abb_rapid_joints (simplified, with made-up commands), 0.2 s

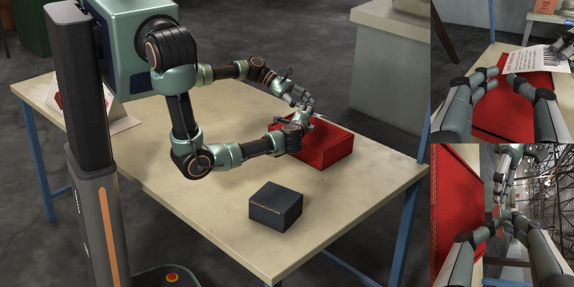R joints 2 -2 87 75 -43 -77, 601 -65 164, 72 67 -16, 17 5 98, 0, tips 0 -8 145, 12 5 147, -12 7 146. L joints 27 -3 58 64 -59 8, 666 23 140, 46 -80 -38, -87 -50 0, 12, tips 0 15 145, 12 -14 147, -12 -14 147. Torso joints 786. Base. Camera -365 -1380 1048, 37 77 -52, 90 -44 -3
T_ROB_R: MoveAbsJ [2.5,-2.4,86.7,75.4,-43.3,-77.1], v10, fine, tool0;
T_ROB_R: g_MoveTo 0.0;
T_ROB_R: Set_thumb [0.0,-7.9,144.6];
T_ROB_R: Set_index [11.5,5.1,146.8];
T_ROB_R: Set_middle [-11.5,7.1,145.7];
T_ROB_L: MoveAbsJ [27.4,-2.9,58.1,64.2,-59.2,8.2], v10, fine, tool0;
T_ROB_L: g_MoveTo 11.9;
T_ROB_L: Set_thumb [0.0,15.1,145.4];
T_ROB_L: Set_index [11.5,-13.6,146.7];
T_ROB_L: Set_middle [-11.5,-14.1,146.7];
Set_torso [786.2];
Set_base [0.0,0.0,0.0];

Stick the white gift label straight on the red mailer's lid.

T_ROB_R: MoveAbsJ [2.3,-2.4,88.4,73.9,-43.7,-75.1], v40, fine, tool0;
T_ROB_R: Set_thumb [0.0,-3.1,142.2];
T_ROB_R: Set_index [11.5,1.3,145.4];
T_ROB_R: Set_middle [-11.5,4.7,144.7];
T_ROB_L: MoveAbsJ [27.0,-2.9,60.2,63.3,-59.9,9.9], v50, fine, tool0;
T_ROB_L: g_MoveTo 12.0;
T_ROB_L: Set_thumb [0.0,15.4,145.5];
T_ROB_L: Set_index [11.5,-13.9,146.8];
T_ROB_L: Set_middle [-11.5,-14.1,147.0];
Set_torso [771.2];
